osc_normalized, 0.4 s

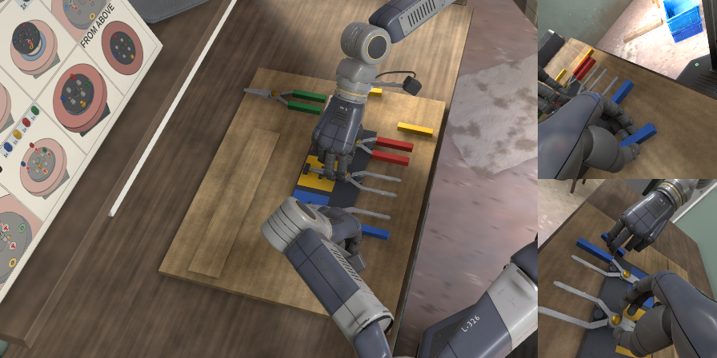R 462 -43 65, 0 -1 -100, 16 99 -1, 23, tips 15 28 124, 24 66 125, 6 66 125, -10 40 66, -21 39 60. L 419 132 29, -1 0 -100, 35 94 0, 9, tips 15 -35 124, 24 -59 125, 7 -59 126, -10 -40 59, -21 -40 53. Base. Camera 267 815 1094, 24 -59 -77, -95 -32 -5

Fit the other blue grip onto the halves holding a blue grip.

[0.062, -0.441, 0.093, -0.002, 0.000, 0.114, 0.52, 0.000, 0.000, 0.000, 0.000, 0.000, 0.000, 0.000, 0.000, 0.000, 0.000, 0.000, 0.000, 0.000, 0.000, 0.000, -0.076, -0.079, 0.230, -0.003, -0.010, 0.081, 1.00, 0.000, 0.000, 0.000, 0.000, 0.000, 0.000, 0.000, 0.000, 0.000, -0.003, -0.005, -0.006, -0.002, -0.005, -0.007, 0.000, 0.000, 0.000]
